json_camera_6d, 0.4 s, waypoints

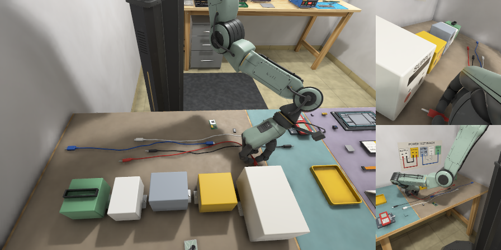R 231 131 617, 0 81 58, -100 5 -8, 0, tips 22 42 128, 25 66 130, 8 54 76, -14 51 67. Base. Camera 564, 3 -65 -76
{"arm": {"position": [0.231, 0.131, 0.617], "rotation": [0.100, 0.579, -0.809, -0.995, 0.054, -0.084], "gripper": 0.000, "thumb": [0.022, 0.042, 0.128], "index": [0.025, 0.066, 0.130], "middle": [0.008, 0.054, 0.076], "ring": [-0.014, 0.051, 0.067]}, "base": [0.000, 0.000, 0.000]}

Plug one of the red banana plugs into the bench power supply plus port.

{"arm": {"position": [0.235, 0.129, 0.603], "rotation": [0.034, 0.582, -0.813, -0.999, 0.003, -0.039], "gripper": 0.000, "thumb": [0.023, 0.045, 0.127], "index": [0.026, 0.062, 0.128], "middle": [0.008, 0.053, 0.076], "ring": [-0.014, 0.051, 0.067]}, "base": [0.000, 0.000, 0.000]}
